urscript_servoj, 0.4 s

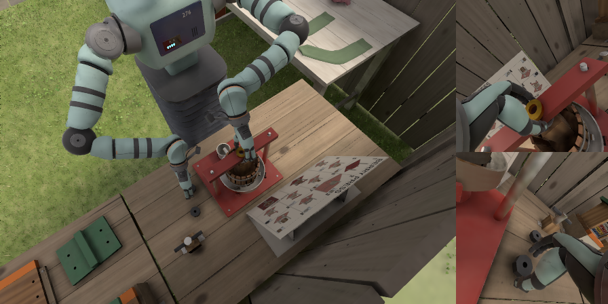R joints 48 58 -81 110 44 -87 133, 432 -256 31, 0 0 -100, 90 -43 0, 52, tips 13 7 104, 18 71 105, 3 72 105. L joints 86 26 -77 92 76 -89 118, 512 -59 243, 0 -14 -99, -100 0 0, 39, tips 12 -13 105, 18 -64 106, 3 -64 106. Torso joints 329. Base. Camera 789 -261 966, -38 21 -90, 57 82 -5
servoj([0.8338, 1.0071, -1.4162, 1.9185, 0.7666, -1.5190, 2.3274]) # right
rq_move(90) # right
set_thumb([0.013, 0.007, 0.104]) # right
set_index([0.018, 0.071, 0.105]) # right
set_middle([0.003, 0.072, 0.105]) # right
servoj([1.5050, 0.4598, -1.3431, 1.6053, 1.3199, -1.5606, 2.0618]) # left
rq_move(133) # left
set_thumb([0.012, -0.013, 0.105]) # left
set_index([0.018, -0.064, 0.106]) # left
set_middle([0.003, -0.064, 0.106]) # left
set_torso([0.329])
set_base([0.000, 0.000, 0.0000])

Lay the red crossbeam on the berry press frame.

servoj([0.8334, 0.9873, -1.4435, 1.8833, 0.7358, -1.4889, 2.3357]) # right
rq_move(123) # right
set_thumb([0.013, 0.012, 0.104]) # right
set_index([0.018, 0.066, 0.105]) # right
set_middle([0.003, 0.067, 0.105]) # right
servoj([1.5126, 0.4614, -1.3383, 1.6042, 1.3325, -1.5659, 2.0592]) # left
rq_move(86) # left
set_thumb([0.012, -0.006, 0.105]) # left
set_index([0.018, -0.071, 0.106]) # left
set_middle([0.003, -0.072, 0.105]) # left
set_base([0.000, 0.000, -0.0001])
